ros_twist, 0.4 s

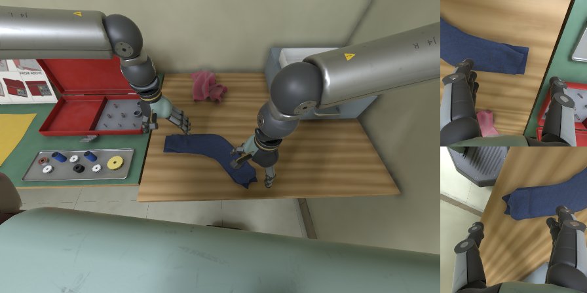R 362 -71 99, 3 3 -100, 74 67 4, 115, tips 0 -66 148, 23 78 145, 0 67 149, -23 78 145. L 477 238 98, 0 -3 -100, -17 99 -3, 126, tips 0 76 145, 23 -75 147, 0 -74 147, -23 -74 147. Base. Camera 123 9 585, 52 6 -85, 11 -99 0

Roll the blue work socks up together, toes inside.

right_twist: {linear: {x: 0.002, y: -0.003, z: 0.002}, angular: {x: 0.00, y: 0.00, z: 0.04}}
right_gripper: {position: 0.126}
right_thumb: {thumb_x: 0.000, thumb_y: -0.004, thumb_z: -0.001}
right_index: {index_x: 0.000, index_y: 0.000, index_z: 0.000}
right_middle: {middle_x: 0.000, middle_y: 0.000, middle_z: 0.000}
right_ring: {ring_x: 0.000, ring_y: 0.000, ring_z: 0.000}
left_twist: {linear: {x: -0.001, y: -0.006, z: 0.001}, angular: {x: 0.00, y: -0.01, z: -0.02}}
left_gripper: {position: 0.126}
left_thumb: {thumb_x: 0.000, thumb_y: -0.003, thumb_z: -0.001}
left_index: {index_x: 0.000, index_y: 0.003, index_z: -0.001}
left_middle: {middle_x: 0.000, middle_y: 0.005, middle_z: 0.000}
left_ring: {ring_x: 0.000, ring_y: 0.006, ring_z: 0.000}
cmd_vel: {linear: {x: 0.000, y: 0.000}, angular: {z: 0.000}}
